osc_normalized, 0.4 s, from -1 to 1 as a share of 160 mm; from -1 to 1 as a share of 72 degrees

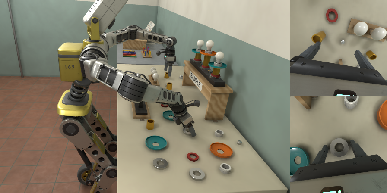R 515 -278 16, 49 13 -86, 26 -97 0, 71. L 512 276 122, 0 0 -100, 0 100 0, 110. Base. Camera 153 -1155 618, 13 89 -43, 99 -12 7

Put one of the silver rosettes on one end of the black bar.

[0.001, 0.000, -0.006, 0.000, 0.000, 0.000, 0.29, 0.000, 0.000, 0.000, 0.000, 0.000, 0.000, -1.00, 0.000, 0.000, 0.000]
